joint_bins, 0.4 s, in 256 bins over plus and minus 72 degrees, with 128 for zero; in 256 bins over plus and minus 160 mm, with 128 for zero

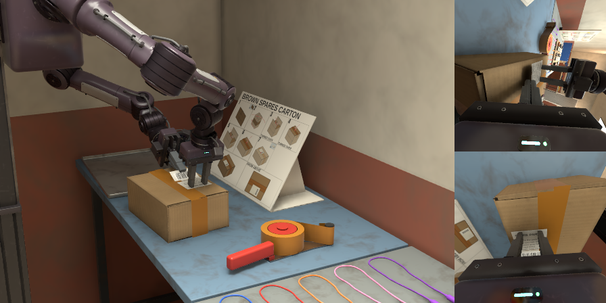R joints 44 52 -75 98 -60 -15 28, 396 -174 939, -2 28 -96, -100 -8 0, 30. L joints 16 27 -53 82 -41 5 101, 390 -72 943, 8 -88 -47, 4 -46 88, 0. Torso joints 943. Base. Camera -238 -1616 1511, 43 85 -30, 89 -45 -1

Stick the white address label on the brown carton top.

128 128 128 128 128 128 128 70 128 128 128 128 128 128 128 33 128 128 128 128
